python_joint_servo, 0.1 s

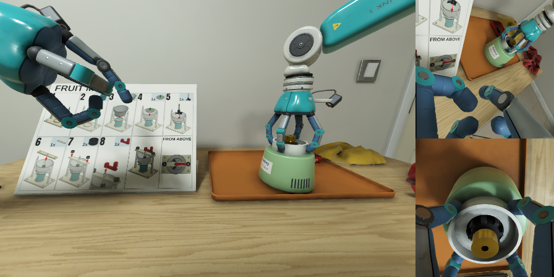R joints 110 57 -110 94 -66 68 103, 497 -237 109, 0 0 -100, -59 81 0, 71, tips 0 -42 122, 43 0 123, 0 42 123, -42 0 123. L joints 75 81 -64 142 -119 30 40, 394 106 217, 45 -76 -47, 23 -41 88, 6, tips 0 0 123, 19 0 91, 0 -19 91, -19 0 91. Torso joints 403. Base. Camera 170 -6 206, 97 -7 -24, -7 -100 0
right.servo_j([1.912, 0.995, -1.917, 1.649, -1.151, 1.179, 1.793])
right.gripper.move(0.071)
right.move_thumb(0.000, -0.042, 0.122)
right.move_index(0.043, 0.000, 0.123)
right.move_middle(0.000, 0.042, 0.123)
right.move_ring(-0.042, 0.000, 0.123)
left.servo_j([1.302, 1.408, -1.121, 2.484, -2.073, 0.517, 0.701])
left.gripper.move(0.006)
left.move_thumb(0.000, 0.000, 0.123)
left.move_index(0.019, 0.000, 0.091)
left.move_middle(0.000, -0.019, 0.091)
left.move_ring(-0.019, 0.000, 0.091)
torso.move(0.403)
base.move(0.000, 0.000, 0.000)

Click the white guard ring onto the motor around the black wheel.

right.servo_j([1.914, 0.997, -1.914, 1.645, -1.148, 1.185, 1.781])
right.gripper.move(0.074)
right.move_thumb(0.000, -0.045, 0.122)
right.move_index(0.045, 0.000, 0.123)
right.move_middle(0.000, 0.044, 0.123)
right.move_ring(-0.044, 0.000, 0.123)
left.servo_j([1.302, 1.408, -1.120, 2.485, -2.075, 0.518, 0.702])
left.move_thumb(0.000, -0.001, 0.124)
left.move_middle(0.000, -0.020, 0.092)
